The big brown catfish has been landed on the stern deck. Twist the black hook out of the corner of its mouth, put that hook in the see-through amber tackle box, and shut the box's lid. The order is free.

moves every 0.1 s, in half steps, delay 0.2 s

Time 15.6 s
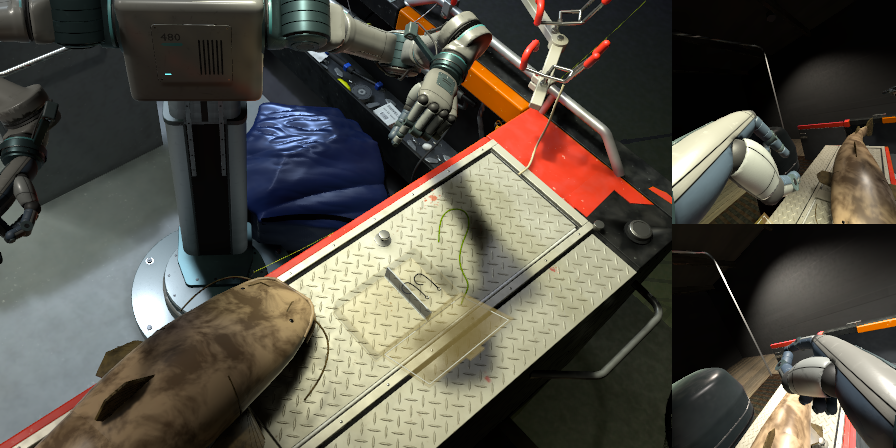C555 R417722385559539429434472430000t533578595i529610615m506529574r492526569l481529564e337718487 L547721446447572455506557582007t515472622i515435623m506464587r491469578l482468570e565762547

R527536493478488528500 L468540496493524476500e499502496
R531538495480486527500 L467540494494522477500e500506493
R534540500480484527500 L468544493494522477500e500506490
R537542503481482526500 L467544494493524476500
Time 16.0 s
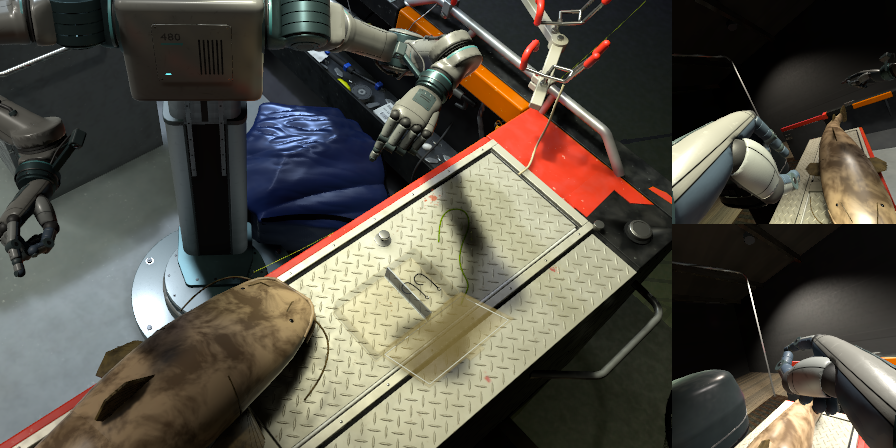C555 R424731382556540427450445433000t533578595i529610615m506529574r492526569l481529564e339719482 L539732445454580460534557575007t515471622i515434623m507463587r491469578l482468570e565763547

R539542507484482526500 L466542497493524476500
R539546509484480526500 L466544497494524477500e507490503
R542550514483478524500 L467546494492524479500e510484503
R544554517486478525500 L465546496491524477500
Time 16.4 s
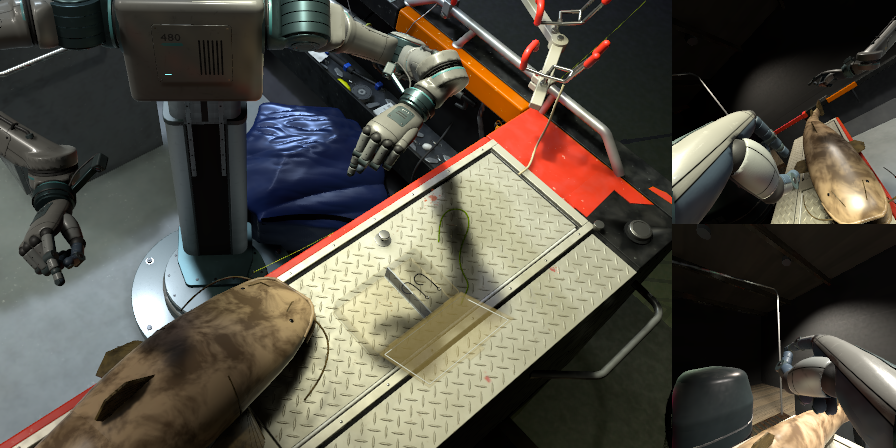C555 R431739383557541429470430435000t533578595i529610615m506529574r492526569l481529564e341720478 L532741444461584463554553565007t515471622i515434623m507463587r491469578l482468570e565762546

R543554519486478525500 L465546496491522477500
R541556520487476524500 L465546496492522479500
R540558525489474523500 L462546495490524480500
R538560529489474523500 L462548495490524480500
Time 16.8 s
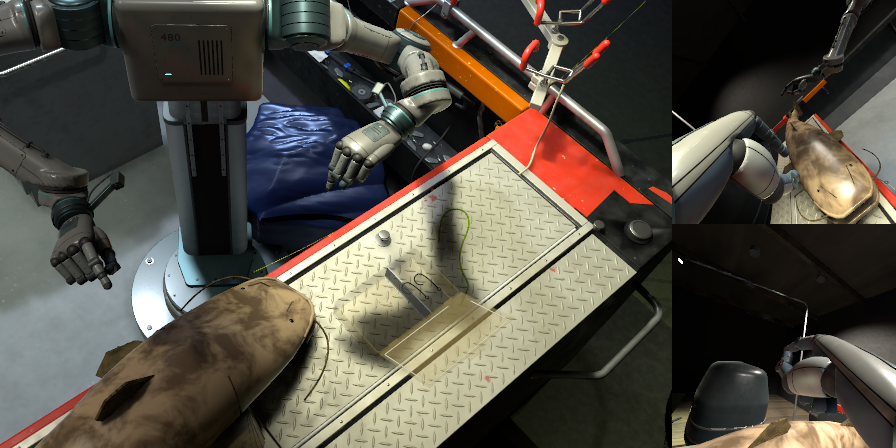C555 R441751387560545434495419441000t533578595i529610615m506529574r492526569l481529564e344722473 L525751443469588463573546550007t515471622i515434623m507463587r491469578l482468570e567761545

R540562533489474523500 L463550497490524480500e506500484
R539566534490474524500 L462550498489526478500e506500481
R536566536492472523500 L462550495489524478500e508496480
R532568538492472523500 L460552496490524480500e509494479
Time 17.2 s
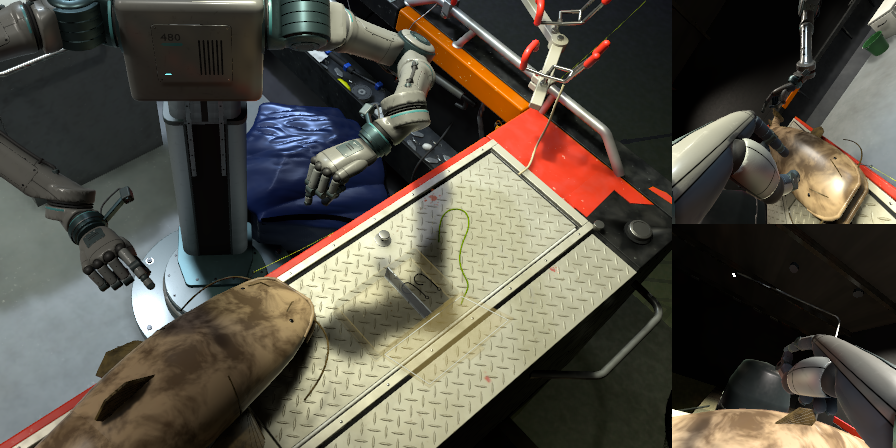C555 R450765394564551442521416449000t533578595i529610615m506529574r492526569l481529564e347725468 L517762442476589462587537532007t515471622i515434623m507463587r491469578l482468570e568760542

R527568542491472521500 L460552496490524480500e510496476
R527570545492470520500 L460554496489524481500e504504475
R524572544493472522500 L460554496489524481500e502506472
R524572547493472522500 L460554496488526479500e505504469
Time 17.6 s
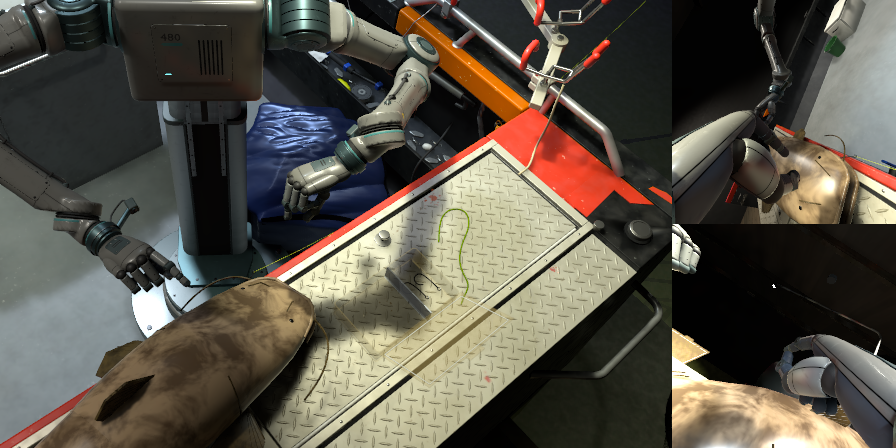C555 R457781403566558452545419462000t533578595i529610615m506529574r492526569l481529564e350727464 L508774441483589458596524512007t515471622i515434623m507463587r491469578l482468570e570760536

R518572549492470520500 L458554496488526479500e506504467
R511570546494470519500 L460552496487524482500e501508467
R507558541497474517500 L466546497490520485500e490522475
R504548537498480514500 L472540498492516489500e456564490
